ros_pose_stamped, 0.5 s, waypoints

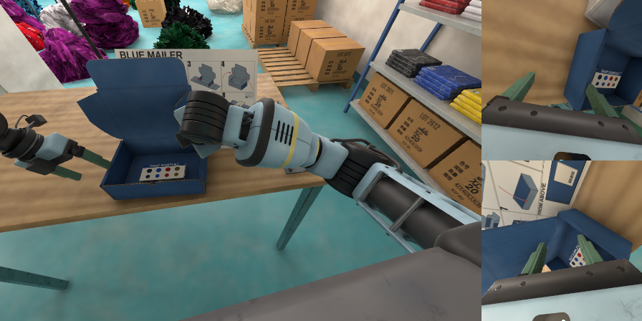R 590 24 130, 64 20 -74, -65 -37 -66, 61. L 596 310 69, 11 -39 -91, -13 -92 37, 100. Base. Head -13 50. Camera 206 -18 473, 63 -15 -77, -23 -97 0
right_pose: {position: {x: 0.5904, y: 0.0236, z: 0.1303}, orientation: {x: -0.793, y: 0.492, z: -0.235, w: 0.270}}
right_gripper: {position: 0.0607}
left_pose: {position: {x: 0.5955, y: 0.3105, z: 0.0694}, orientation: {x: 0.977, y: -0.052, z: 0.067, w: 0.195}}
left_gripper: {position: 0.1001}
base: {forward: 0.0000, left: 0.0000, turn_left: 0.000}
head: {pan: -0.228, tilt: 0.872}

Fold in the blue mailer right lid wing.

right_pose: {position: {x: 0.5603, y: -0.0211, z: 0.1128}, orientation: {x: -0.946, y: 0.213, z: -0.137, w: 0.201}}
right_gripper: {position: 0.0997}
left_pose: {position: {x: 0.6279, y: 0.3313, z: 0.1195}, orientation: {x: 0.950, y: 0.129, z: 0.069, w: 0.276}}
left_gripper: {position: 0.0434}
base: {forward: 0.0004, left: 0.0001, turn_left: 0.000}
head: {pan: -0.231, tilt: 0.872}
